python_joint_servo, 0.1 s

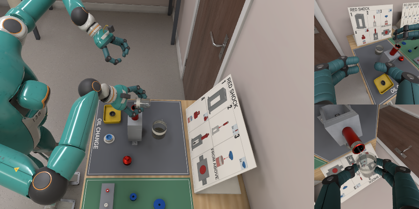R joints 86 47 -63 113 -131 72 -168, 544 -6 234, 69 32 -65, 4 88 47, 33, tips 0 -25 145, 12 25 146, -12 25 146. L joints 68 92 -47 137 -118 50 -36, 466 199 275, 74 -36 -57, -44 -90 0, 30, tips 0 24 129, 12 -23 130, -12 -23 131. Torso joints 486. Base. Camera 543 -592 972, 7 62 -78, 100 -2 7
right.servo_j([1.503, 0.819, -1.096, 1.969, -2.289, 1.250, -2.935])
right.gripper.move(0.033)
right.move_thumb(0.000, -0.025, 0.145)
right.move_index(0.012, 0.025, 0.146)
right.move_middle(-0.012, 0.025, 0.146)
left.servo_j([1.183, 1.600, -0.828, 2.397, -2.060, 0.870, -0.631])
left.gripper.move(0.030)
left.move_thumb(0.000, 0.024, 0.129)
left.move_index(0.012, -0.023, 0.130)
left.move_middle(-0.012, -0.023, 0.131)
torso.move(0.486)
base.move(0.000, 0.000, 0.000)

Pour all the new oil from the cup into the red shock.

right.servo_j([1.530, 0.855, -1.180, 2.028, -2.395, 1.188, -2.879])
right.gripper.move(0.018)
right.move_thumb(0.000, -0.015, 0.143)
right.move_index(0.012, 0.016, 0.144)
right.move_middle(-0.012, 0.017, 0.144)
left.servo_j([1.180, 1.597, -0.831, 2.394, -2.061, 0.869, -0.632])
left.gripper.move(0.031)
left.move_thumb(0.000, 0.025, 0.129)
